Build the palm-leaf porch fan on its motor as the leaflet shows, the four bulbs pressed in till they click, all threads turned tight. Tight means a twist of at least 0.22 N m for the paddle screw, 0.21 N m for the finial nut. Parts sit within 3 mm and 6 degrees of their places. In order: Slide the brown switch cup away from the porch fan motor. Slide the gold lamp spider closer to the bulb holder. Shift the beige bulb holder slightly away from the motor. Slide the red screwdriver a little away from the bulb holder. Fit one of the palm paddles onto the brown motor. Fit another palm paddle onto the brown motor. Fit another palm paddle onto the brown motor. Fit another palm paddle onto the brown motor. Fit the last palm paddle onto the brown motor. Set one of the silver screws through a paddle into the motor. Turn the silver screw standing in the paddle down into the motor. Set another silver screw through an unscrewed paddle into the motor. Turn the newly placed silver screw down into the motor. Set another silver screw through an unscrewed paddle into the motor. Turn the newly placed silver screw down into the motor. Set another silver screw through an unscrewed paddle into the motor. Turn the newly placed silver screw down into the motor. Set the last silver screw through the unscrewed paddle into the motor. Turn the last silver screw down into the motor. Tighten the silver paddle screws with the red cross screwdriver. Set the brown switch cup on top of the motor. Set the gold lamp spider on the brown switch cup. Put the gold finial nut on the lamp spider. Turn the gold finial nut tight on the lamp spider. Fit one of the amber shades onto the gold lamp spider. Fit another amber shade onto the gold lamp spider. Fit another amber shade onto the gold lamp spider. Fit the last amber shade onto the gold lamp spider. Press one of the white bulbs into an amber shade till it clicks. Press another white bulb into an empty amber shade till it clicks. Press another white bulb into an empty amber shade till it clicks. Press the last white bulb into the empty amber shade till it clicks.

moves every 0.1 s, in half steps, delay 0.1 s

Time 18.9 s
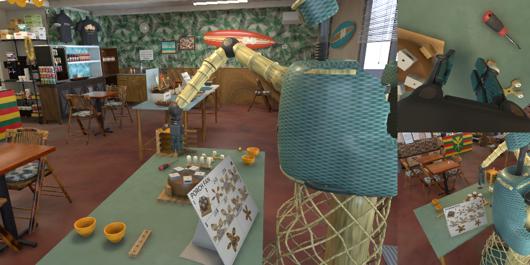C516 R469641666500600499524501597046e551498690

R560524608503498500500e562514560
R560524605e561518557
R560524605e563520556
R559522607e564522554
R560524608e567524551
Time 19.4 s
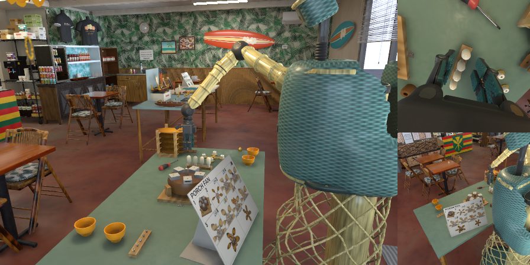C516 R486647696500600500523500597046e569503707

R559526607e567528549
R559526607e565528544
R557532603e559534542
R554542597e552542538
R547558582
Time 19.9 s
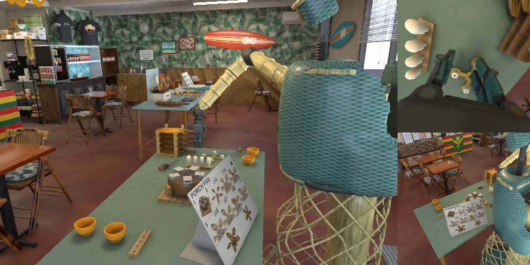C516 R502657724500600500523501597046e586513719

R536566564
R518556533
R506538508
R500518497
hold
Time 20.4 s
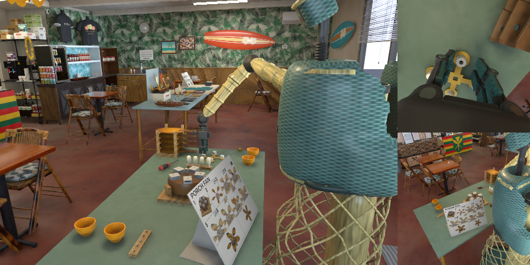C516 R507670734500600500523500597046e586522722

hold
hold
R503514494
R504528490
R503532491e492522503
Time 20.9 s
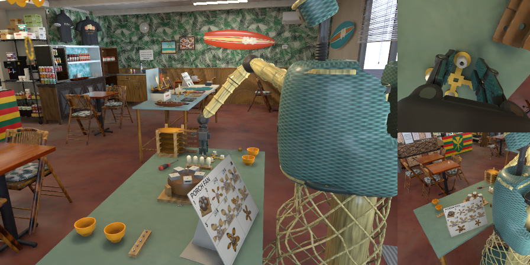C516 R507673733500600500523500597046e584523721

R500526494e494520503
R501516499e496512502
Re500502500
hold
R501498499500500500460
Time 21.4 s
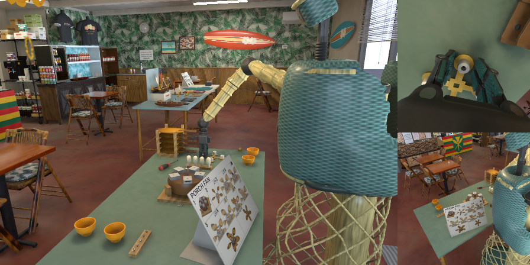C516 R507677732500600500523500597046e583526722

R501498499500500500460
R500498500500500500460
R499498499500500500476
hold
hold
